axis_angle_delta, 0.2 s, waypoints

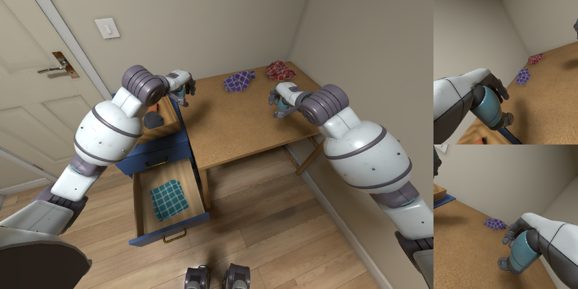R 690 -167 1033, 33 7 -94, 92 19 34, 36, tips 21 30 153, 30 86 154, 6 86 155. L 690 194 1051, 34 -6 -94, -92 19 -34, 36, tips 21 -30 153, 30 -86 154, 6 -87 155. Base. Head 7 54. Camera 154 9 1488, 58 7 -81, 12 -99 0

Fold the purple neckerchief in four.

right position: 0.0 0.0 0.0; gripper: 3.6; thumb: 0.0 0.1 0.0; index: 0.0 -0.1 0.0; middle: 0.0 0.0 0.0
left position: 0.0 0.0 0.0; gripper: 3.6; thumb: 0.0 0.0 0.0; index: 0.0 0.0 0.0; middle: 0.0 0.1 0.0
base: 0.2 -0.6 0.4
